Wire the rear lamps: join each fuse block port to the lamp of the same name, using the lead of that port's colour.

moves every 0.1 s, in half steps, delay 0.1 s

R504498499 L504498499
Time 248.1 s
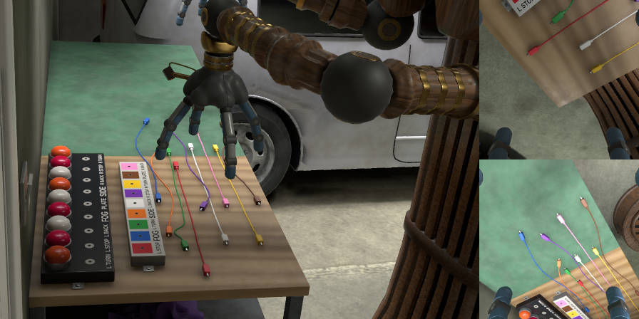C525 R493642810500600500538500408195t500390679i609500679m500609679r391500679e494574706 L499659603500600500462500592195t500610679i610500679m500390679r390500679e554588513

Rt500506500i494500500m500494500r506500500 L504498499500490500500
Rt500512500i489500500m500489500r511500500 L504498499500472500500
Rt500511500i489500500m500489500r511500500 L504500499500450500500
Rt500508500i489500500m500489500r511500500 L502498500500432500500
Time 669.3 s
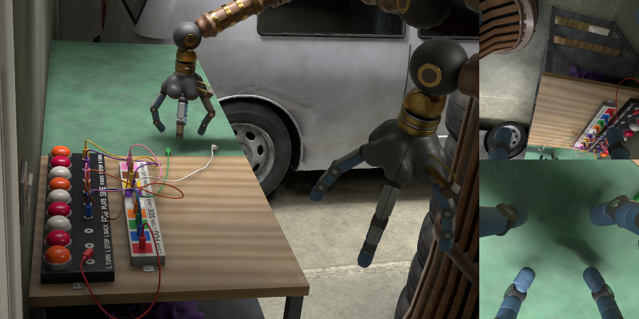C525 R476713759500600500400500500096t500442679i558500679m500558679r442500679e566594777 L571642512491598519465515407195t500610679i610500679m500390679r390500679e670571451

R502492500496480499500t500511500i489500500m500489500r512500500
R504486499495474497500t500512500i488500500m500488500r512500500
R505480497495468495500t500512500i488500500m500488500r513500500
R505474495496466493500t500512500i488500500m500488500r513500500
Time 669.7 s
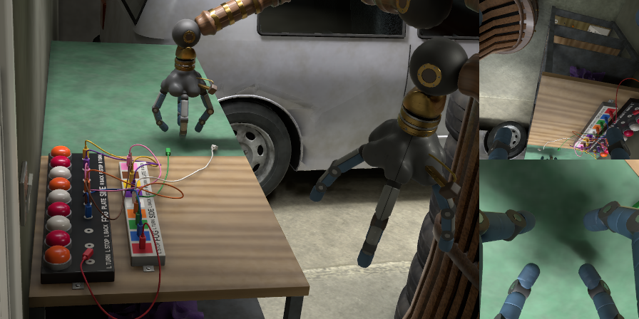C525 R476711758503600497402503481071t500455679i545500679m500546679r455500679e567594777 L571642512491598519465515407195t500610679i610500679m500390679r390500679e670571451

R506474490496466493500t500511500i488500500m500488500r512500500e486486493
R509474486496466493500t500507497i490500496m500490496r511500496e482484492
R511476485498466492500t500502500i498500500m500499500r502500500e486488493
R514478482498466492500t500502499i496500499m500497499r504500499e486488493
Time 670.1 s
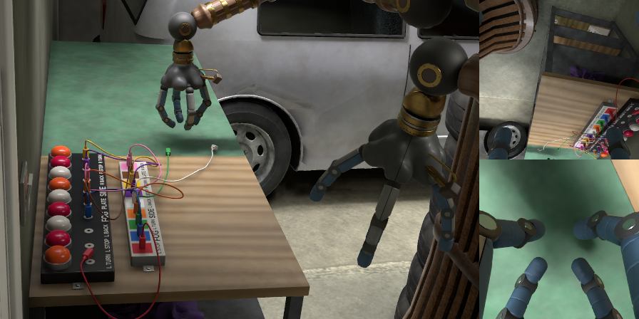C525 R478705756510599496410507456048t500466677i533500677m500534677r467500677e564591776 L571643512491598519465515407195t500610679i610500679m500390679r390500679e670571451

R516482480498464492500t500512496i484500494m500484494r516500493
R516484480498464492500t500500501i500500501m500500501r500500501
R516486480500466492500t500501500i498500500m500498500r503500500
R515486478500466492500t500494503i509500504m500508504r491500504
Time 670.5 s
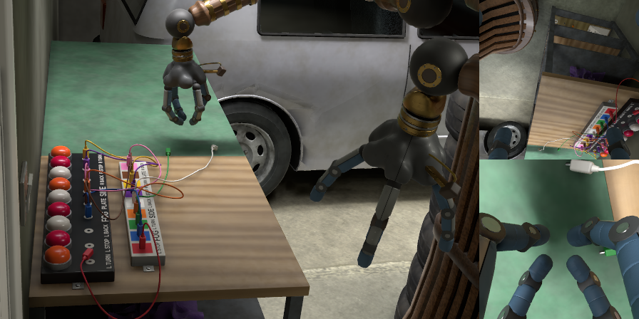C525 R481702752516599499426511434041t500469678i529500677m500530677r472500677e562589775 L571642512491598519465515407195t500610679i610500679m500390679r390500679e670571451

R517488475500466492500i505500502e479490489
R517490475500466492500e474486486
R517492477502466491500
R519494475502466491500
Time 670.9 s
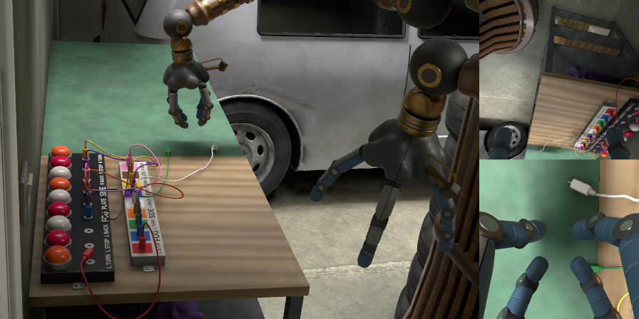C525 R485700747522597504447516417047t500467679i534500679m500534679r467500678e559585773 L571642512491598519465515407195t500610679i610500679m500390679r390500679e670571451

R519494475502466491500
R519494475502466491500
R517496477504466493500
R517498475504466493500e475488483
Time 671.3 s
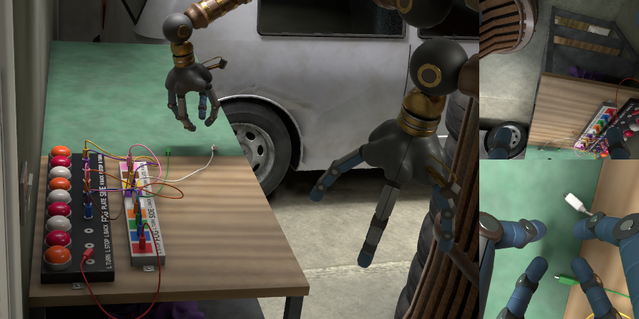C525 R488699742525596513471520406047t500467679i534500679m500534679r467500679e555584771 L571642512491598519465515407195t500610679i610500679m500390679r390500679e670571451

R519498475504466493500e475486483
R519498475504466493500e477486483
R518500473505466495500
R519500475505466495500
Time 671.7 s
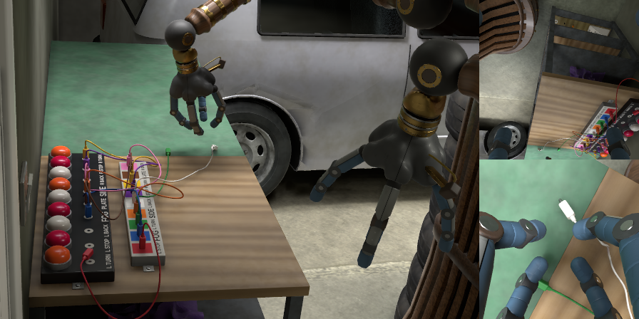C525 R492700736526594523498524403047t500467679i534500679m500534679r467500679e551581768 L571643512491598519465515407195t500610679i610500679m500390679r390500679e670572451

R519500475505466495500
R519504475507466494500
R519506477507466494500
R517508477507464494500e474490479
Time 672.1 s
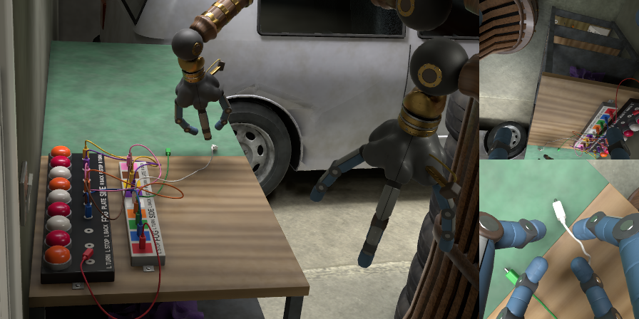C525 R495700731522592533524528407047t500467679i534500679m500534679r467500679e547579765 L571642512491598519465515407195t500610679i610500679m500390679r390500679e670571451

R517510477507464496500
R515510484508466498500
R512512489506468499500
R509508494506476499500
